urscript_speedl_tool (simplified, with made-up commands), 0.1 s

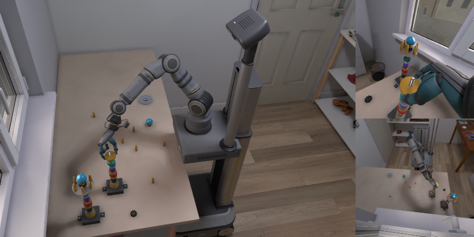R -246 1194 959, 28 87 -41, -83 0 -56, 28, tips 13 11 105, 13 66 105, 5 38 53. Base. Camera 1453, 3 70 71, 100 -5 0

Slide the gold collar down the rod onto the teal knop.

speedl(in_tool([-0.010, 0.001, 0.022, 0.00, 0.00, 0.00]), a=5)
rq_move(215)
set_thumb([-0.004, -0.054, 0.010])
set_index([-0.006, 0.049, 0.009])
set_middle([0.000, 0.000, 0.000])
set_base([0.000, 0.000, 0.00])
